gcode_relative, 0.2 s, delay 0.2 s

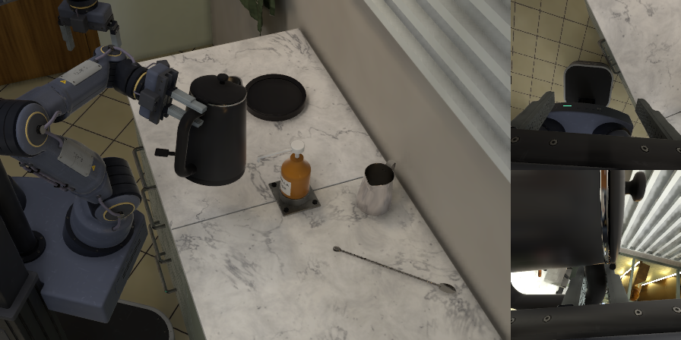R 159 -380 1263, -27 -95 -14, 25 -21 95, 24. L 374 -48 1203, 0 0 -100, 0 -100 0, 110. Camera -721 -723 2157, 64 16 -75, 25 -97 0

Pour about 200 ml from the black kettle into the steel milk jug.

T1 G91 G1 X-13.1 Y-34.0 Z2.8 A1.0 B3.4 C0.7 S0.2
